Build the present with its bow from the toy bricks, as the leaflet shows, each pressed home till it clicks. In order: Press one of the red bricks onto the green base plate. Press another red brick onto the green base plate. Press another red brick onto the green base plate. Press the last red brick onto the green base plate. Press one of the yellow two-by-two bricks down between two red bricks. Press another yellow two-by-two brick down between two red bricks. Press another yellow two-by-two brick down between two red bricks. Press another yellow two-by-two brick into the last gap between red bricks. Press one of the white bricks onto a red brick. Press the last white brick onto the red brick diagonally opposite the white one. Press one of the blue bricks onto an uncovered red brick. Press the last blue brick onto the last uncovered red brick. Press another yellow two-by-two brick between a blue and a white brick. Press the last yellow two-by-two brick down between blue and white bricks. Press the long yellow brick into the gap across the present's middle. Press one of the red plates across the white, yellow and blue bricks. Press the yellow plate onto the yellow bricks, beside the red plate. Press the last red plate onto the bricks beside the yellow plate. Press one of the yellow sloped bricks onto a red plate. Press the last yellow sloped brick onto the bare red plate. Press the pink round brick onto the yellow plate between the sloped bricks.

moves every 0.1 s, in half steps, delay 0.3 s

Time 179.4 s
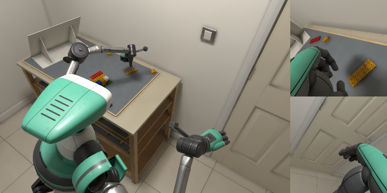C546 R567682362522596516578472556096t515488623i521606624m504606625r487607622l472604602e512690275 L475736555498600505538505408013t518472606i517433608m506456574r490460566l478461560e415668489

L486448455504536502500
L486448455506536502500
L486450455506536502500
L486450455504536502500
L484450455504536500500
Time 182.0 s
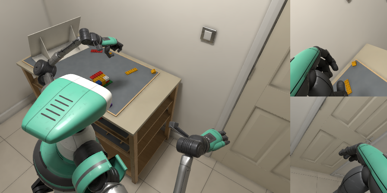C546 R567682362522596516578472556096t515488623i521606624m504606625r487607622l472604602e512690275 L462682508522596516422527444013t518472606i517433608m506456574r490460566l478461560e364693485

L483546569482466499500e518536507
L485558573478462501500e522538509
L489572575478458503500e526540509
L497578570478456505500e534540510
L505582562480456507500e545538512
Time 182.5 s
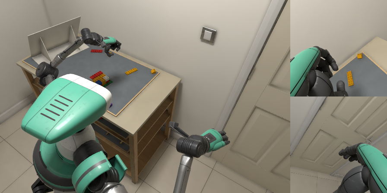C546 R567682362522596516578472556096t515488623i521606624m504606625r487607622l472604602e512690275 L459691522521597508438520425013t518472606i517433608m506456574r490460566l478461560e368701486

L514582551482458511500e553534514
L522578541487460513500e557528514
L527568533493462514500e559522513
L531556523497466514500e559514511
L531542517501470514500e554508510
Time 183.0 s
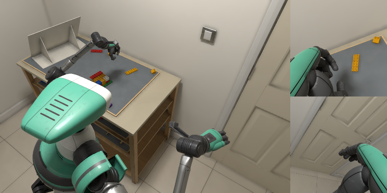C546 R567682362522596516578472556096t515488623i521606624m504606625r487607622l472604602e512690275 L459709537515599497467502406013t518472606i517433608m506456574r490460566l478461560e377709489

L527530511505476514500e548502508
L522522507507480512500e540500506
L518512505506486508500e530498505
L512506501504492506500e520498503
L506502500502496502500
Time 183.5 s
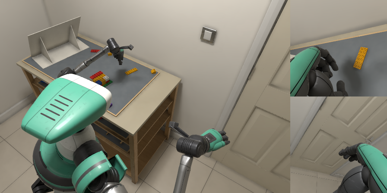C546 R567682362522596516578472556096t515488623i521606624m504606625r487607622l472604602e512690275 L466723543504600497496497400013t518472606i517433608m506456574r490460566l478461560e391713492

hold
hold
L498504506500498500500
L499510512500492500500
L499520522500486500500
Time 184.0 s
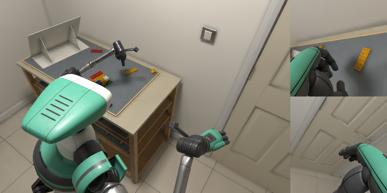C546 R567682362522596516578472556096t515488623i521606624m504606625r487607622l472604602e512690275 L469725543500600500504500400013t518472606i517433608m506456574r490460566l478461560e396712493

L499530534500480500500
L498540546500472500500
L498546552500468500500
L498550554500466500500
L498550556502466500500
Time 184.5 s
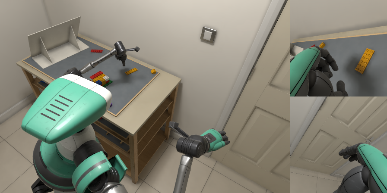C546 R567682362522596516578472556096t515488623i521606624m504606625r487607622l472604602e512690275 L469729548500600500513500401013t518472606i517433608m506456574r490460566l478461560e399713493

L498550556502466500500
L498548554502466500500
L498544548502470500500
L498536540502474500500
L499524528502482502500
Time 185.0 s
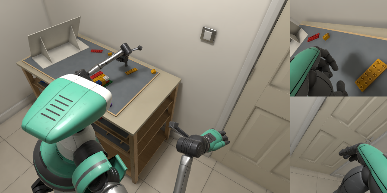C546 R567682362522596516578472556096t515488623i521606624m504606625r487607622l472604602e512690275 L468743564500600499545499411013t518472606i517433608m506456574r490460566l478461560e414715491

L501514516502490500500
L500506508502496500500
hold
hold
hold
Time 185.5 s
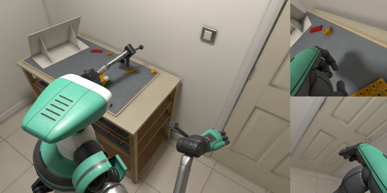C546 R567682362522596516578472556096t515488623i521606624m504606625r487607622l472604602e512690275 L468751572500600500559500420013t518472606i517433608m506456574r490460566l478461560e424711490

B502496500
B506485500
B510472499
B512467499
B509474499
hold
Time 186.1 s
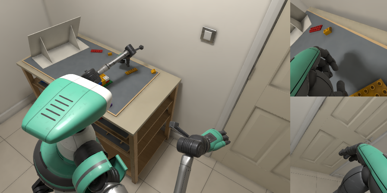C546 R569681361523596516578472556096t515488623i521606624m504606625r487607622l472604602e517690271 L471751571501600500560500420013t518472606i517433608m506456574r490460566l478461560e430711486

hold
hold
hold
hold
hold
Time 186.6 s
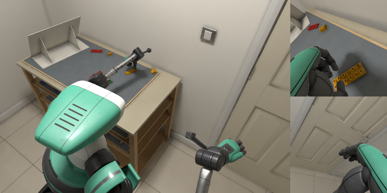C546 R579682353522596516578473556096t515488623i521606624m504606625r487607622l472604602e523690267 L481750564500600501559501420013t518472606i517433608m506456574r490460566l478461560e436711482

hold
hold
hold
hold
L502510500
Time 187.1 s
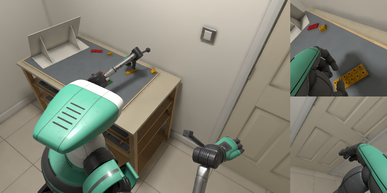C546 R578682354522596516578473556096t515488623i521606624m504606625r487607622l472604602e522690267 L480751564500600500559500420013t518472606i517433608m506456574r490460566l478461560e436711482

L502524502500498500500
L500538502
L500542500500498500500
L500536500
L500524500
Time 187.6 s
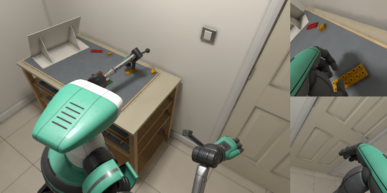C546 R578682354522596516578472556096t515488623i521606624m504606625r487607622l472604602e522690267 L480754565500600500560500420013t518472606i517433608m506456574r490460566l478461560e437712481

L500512500
hold
hold
Lt500497500i500503500
Lt500495500i501505500
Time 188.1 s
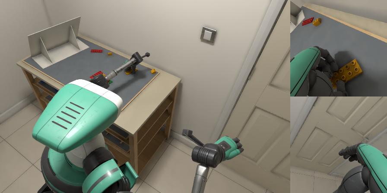C546 R578682354522596516578472556096t515488623i521606624m504606625r487607622l472604602e522690267 L480761565500600500561500420013t518472606i517433608m506456574r490460566l478461560e438714481

Li501505500
Li501505500
Lt500501499i500502499
Lt500498497i501505497m500500498r500500498l501500498
Lt500493496i501507496m500500497r500500497
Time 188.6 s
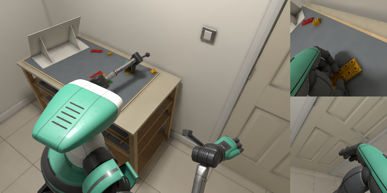C546 R578682354522596516578472556096t515488623i521606624m504606625r487607622l472604602e522690267 L480761565500600500561500420007t518469607i518437608m506456574r490460566l478461560e438714481

Lt501494498i501505498m500500497l501500497
Lt500498499i500503499m500500497r500500497
Lm500500497r500500497l501500498
Lm500500497r500500497l500500498
Li501503498m500500497r500500497l500500498
hold
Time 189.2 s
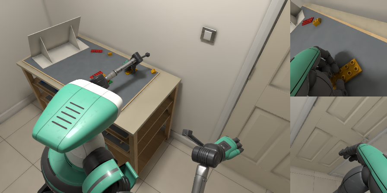C546 R578682354522596516578472556096t515488623i521606624m504606625r487607622l472604602e522690267 L480761565500600500561500420007t518469606i518438608m507456570r490460563l479461556e438714481

Lm500500497r500499497l500499498
L500492500
L500480500
L500460500m500499499r500499499l500499499
L498444500
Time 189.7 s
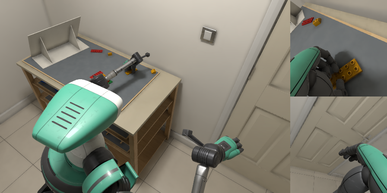C546 R578682354522596516578472556096t515488623i521606624m504606625r487607622l472604602e522690267 L480761565500600500561500420007t518469606i518437608m507456565r490460559l478460553e438714481

L496430498
L492426496r500498499
L479434489500498500500
L463448480
L442468466498496500500t500498498i500504498
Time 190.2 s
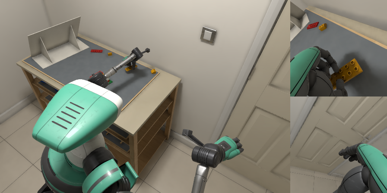C546 R578682354522596516578472556096t515488623i521606624m504606625r487607622l472604602e522690267 L479750565500600500561500420008t518469606i518437608m507455564r490459557l478459552e436711482

L426482457498494500500t500497498i501505498m500500499e402524510
L414494452498494500500t500496498i501506498l500499499
L408498450498494500500t500495497i501507497
L406500448498494500500t500494497i501508496
L408500448498494500500t501493496
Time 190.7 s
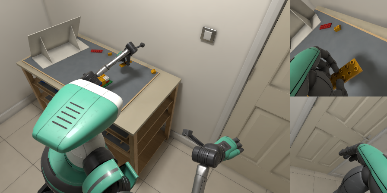C546 R578682354522596516578473556096t515488623i521606624m504606625r487607622l472604602e522690267 L468738558500600501563500422008t518469606i518437608m507455564r490457557l478459552e421713485

L410498450498492500500r500500499e385464481
L412498452t500491496i502510495e383418479
L424498459498494500500e397374477
L444498466
L453502470498496500500
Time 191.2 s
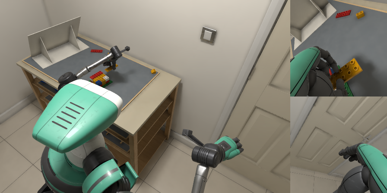C546 R578682354522596516578472556096t515488623i521606624m504606625r487607622l472604602e522690267 L444738545500600501567501426008t518469606i518437608m507455563r490457556l478458551e390712482

L457510472498496500500
L457520478500496498500
L469528485
L484530495498498500500t500492497i502510496
L496524498t500494498i501508497m500500499
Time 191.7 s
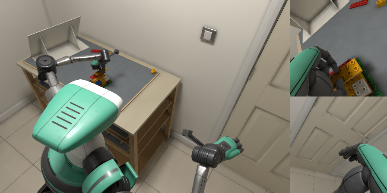C546 R578682354522596516578472556096t515488623i521606624m504606625r487607622l472604602e522690267 L428740535500600501570501429008t518469606i518438608m507455563r490457556l478458551e372675473

L500518500t500497498i501505497
Lt500496498i501505497
Lm500500501r499500501
Ll501500501
hold
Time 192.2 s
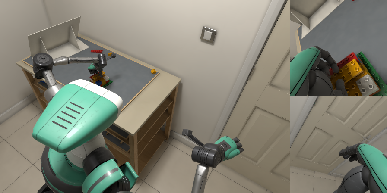C546 R578682354522596516578472556096t515488623i521606624m504606625r487607622l472604602e522690267 L425746534500600500571500429008t518469607i518438608m507455562r490457556l478458551e372674473

L500500500
L500502500
L502504502500502498500
L502506502
L502506502498502498500
L502506500
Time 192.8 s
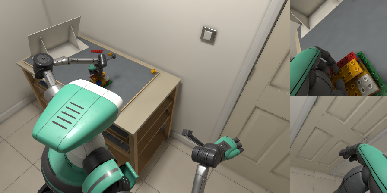C546 R578682354522596516578472556096t515488623i521606624m504606625r487607622l472604602e522690267 L425747534500600500570500429008t518469607i518438608m507455563r489457557l478458552e372675473

L500506500
L500506500
L500506500
L500508500
L500510498
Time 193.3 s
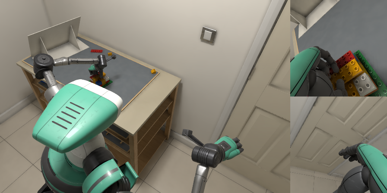C546 R578682354522596516578472556096t515488623i521606624m504606625r487607622l472604602e522690267 L425749534501600499570498428008t518469607i518438608m507455563r489457557l478458552e372675473

L500510498
L500512500t499495498i501506498
L500514500t499494497i501507497r500500499
Li502508497
Lt500492497i502509497l500500499
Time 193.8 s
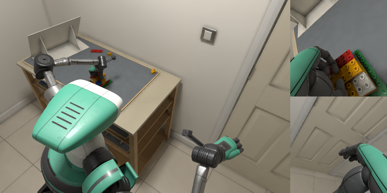C546 R578682354522596516578472556096t515488623i521606624m504606625r487607622l472604602e522690267 L425750534501600499570499428008t518469606i518438608m507455563r489457557l478458552e372676473

Li502510496m500500499
L500512500
L500506500t500496499i501504499m500499500
L500500500t500501500i500500501m500500501l500500501
L500498500i500499500
L500496500t500502500i500498500
L500492500t500502500
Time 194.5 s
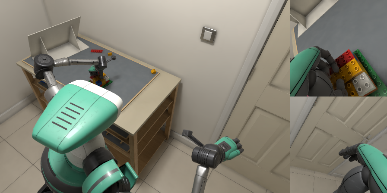C546 R578682354522596516578472556096t515488623i521606624m504606625r487607622l472604602e522690267 L425750534501600499570498429008t518469606i518438608m507455563r490457556l478458551e372676473

L500488500i500498500m500501503r500502502l501500501
L500488500t499500500i499499500m500501506r500501504l501503503
Lt499500500i499499500m500500506r501503505l501501503
Lm500500506r500501506l501502505
Lt500499500i500501500m500500505r500501506l501501506
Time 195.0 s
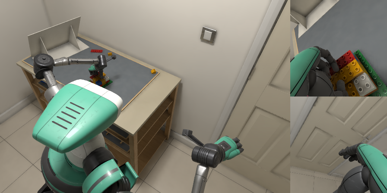C546 R578682354522596516578472556096t515488623i521606624m504606625r487607622l472604602e522690267 L425748534501600499570498428011t518472606i518435608m507456567r490458558l478459553e372675473

Lt500495500i501505500
L500500498l500500502
Li501505500
L500500500t500498500i500505500
Li500505500
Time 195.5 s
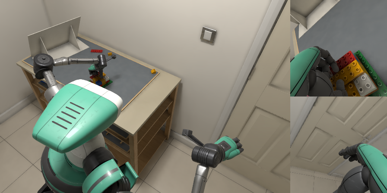C546 R578682354522596516578472556096t515488623i521606624m504606625r487607622l472604602e522690267 L425748534501600499570498428007t518469606i518438608m507456574r490460566l479461560e372675473

Lt500498500i500505500
Lt500497500i501505500
Lt500497500i501505500
Lt500497500
Lt500497500
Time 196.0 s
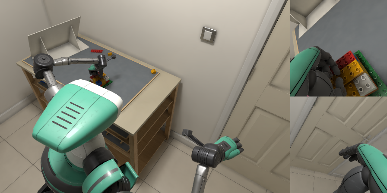C546 R578682354522596516578472556096t515488623i521606624m504606625r487607622l472604602e522690267 L425748534501600499570498428000t517465606i519445608m507456574r490460566l478461560e372675473

Lt500496500
Lt500495500
L500500498t500499499i500501499
Lt500498498i500503498m500500499r500499498l501500499
Lm500500497r500500497l501500497
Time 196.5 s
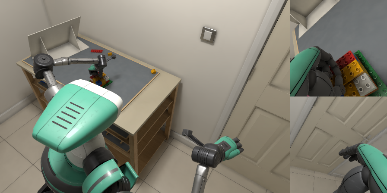C546 R578682354522596516578472556096t515488623i521606624m504606625r487607622l472604602e522690267 L425748534501600499570498428000t517461607i519449608m507456574r490460566l478461560e372675473

L500500500r500500497
Lm500500497r500500497l500500498
Lm500500497r500499498l500499498
L500506500
L500512500r500499499
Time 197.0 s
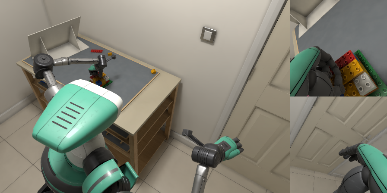C546 R578682354522596516578472556096t515488623i521606624m504606625r487607622l472604602e522690267 L425748534501600499570498428000t517460606i519449608m507456570r490460562l479461556e372675473

L500516500
L500518500t501497499
L500526500t502492497i502507496
L498532500t502487494i502512493m500500498r500499498l500500498
L498536500t503486493i503512492m500500497r500500497
L498542500i502512494r500499497l500499498
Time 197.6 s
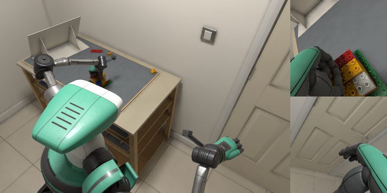C546 R578682353522596516578472556096t515488623i521606624m504606625r487607622l472604602e522690267 L425750534501600500570499428000t517460605i519449607m507456569r490459561l479460555e372676473

L498544502m500500497r500499498l500499498
Lr500499498
Lt502486494m500499498l500499498
hold
Lr499499499
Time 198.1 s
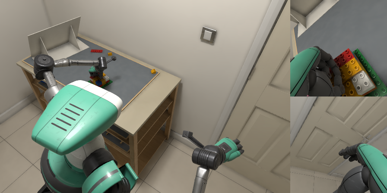C546 R578682353522596516578472556096t515488623i521606624m504606625r487607622l472604602e522690267 L425751533502600501570500429000t517460604i520450605m507456565r490458557l478459552e372677474

L498542502
L498546502m500500499
L498548502
L498550502
L498552502
L498552502494502502500t500501503i499499503m499502512r501503510l501503509
Lt500499503
Lr500502508
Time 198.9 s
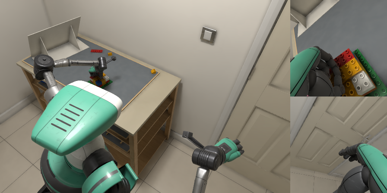C546 R578682352522596517578472556096t515488623i521606624m504606625r487607622l472604602e522690267 L425751534502600501570500429000t517460603i520450605m507455562r490457556l478458551e372677474

hold
L498536502
L498516502t501504504i499495504
L498500502t501511505i498487503
L498486500t500516504i497481503
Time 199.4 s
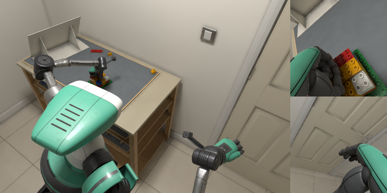C546 R578682352522596516578472556096t515488623i521606624m504606625r487607622l472604602e522690267 L425751533502600501570500428000t517460603i520449604m506457574r490460566l479461560e372677474

L498476500t500517504i497480502
L500474498t499507500
L500476498t500500499i500499500e500484496
L500480500i500501500
L500486500t500494499i500505500
